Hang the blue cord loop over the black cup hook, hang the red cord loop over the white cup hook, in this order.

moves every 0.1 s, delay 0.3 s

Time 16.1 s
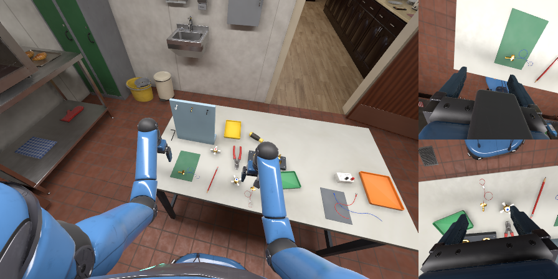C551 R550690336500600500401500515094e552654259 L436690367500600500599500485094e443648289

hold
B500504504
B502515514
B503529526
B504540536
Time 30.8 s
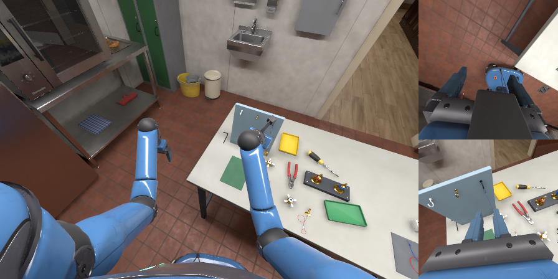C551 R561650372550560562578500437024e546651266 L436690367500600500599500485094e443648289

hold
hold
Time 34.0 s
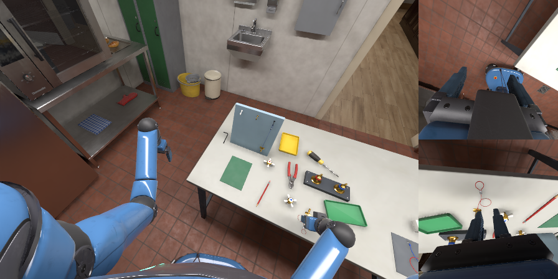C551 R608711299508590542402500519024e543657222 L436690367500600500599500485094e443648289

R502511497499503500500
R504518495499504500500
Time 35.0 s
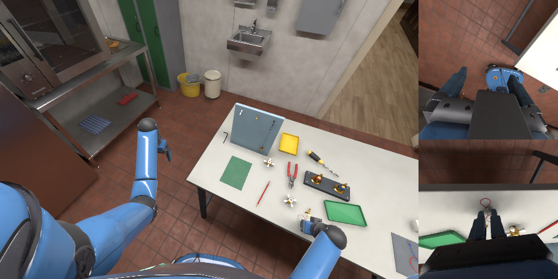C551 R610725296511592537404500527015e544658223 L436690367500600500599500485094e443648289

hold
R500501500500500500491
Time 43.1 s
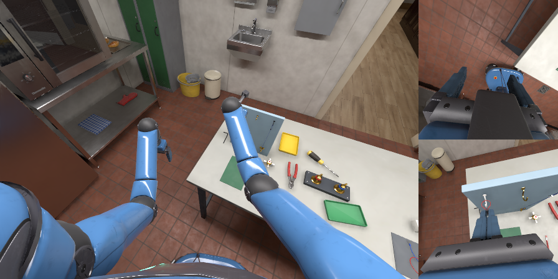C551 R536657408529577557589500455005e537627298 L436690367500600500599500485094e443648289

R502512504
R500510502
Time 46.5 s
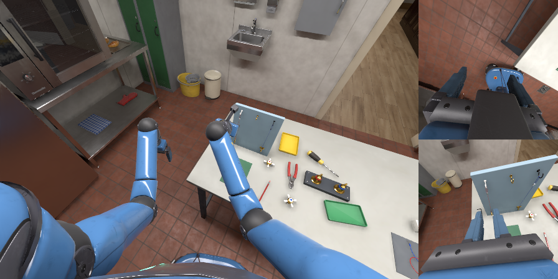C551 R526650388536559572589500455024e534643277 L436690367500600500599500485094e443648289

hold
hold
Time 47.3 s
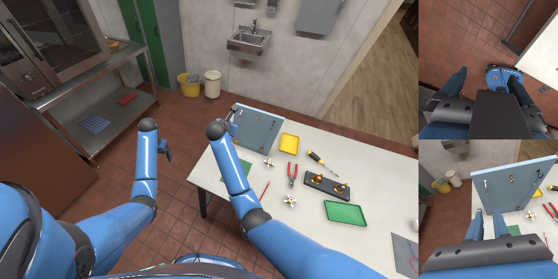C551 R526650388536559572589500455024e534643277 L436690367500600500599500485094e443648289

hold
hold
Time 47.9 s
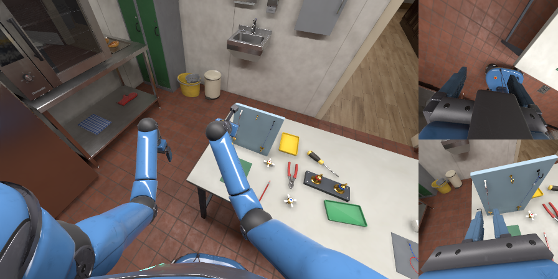C551 R526650388536559572589500455024e534643277 L436690367500600500599500485094e443648289

hold
hold
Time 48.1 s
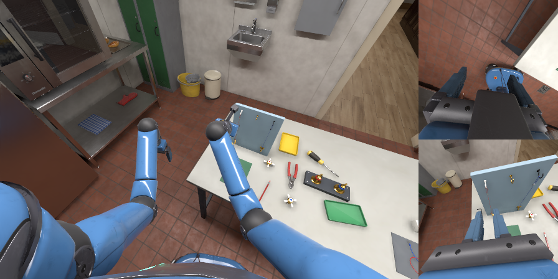C551 R526650388536559572589500455024e534643277 L436690367500600500599500485094e443648289

hold
hold
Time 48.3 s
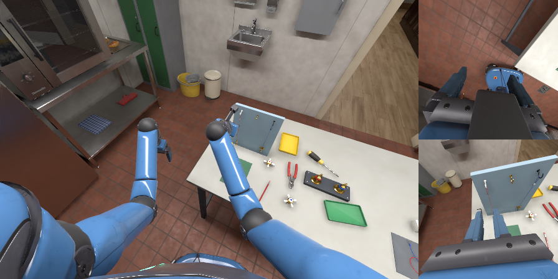C551 R526650388536559572589500455024e534643277 L436690367500600500599500485094e443648289

hold
hold
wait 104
done
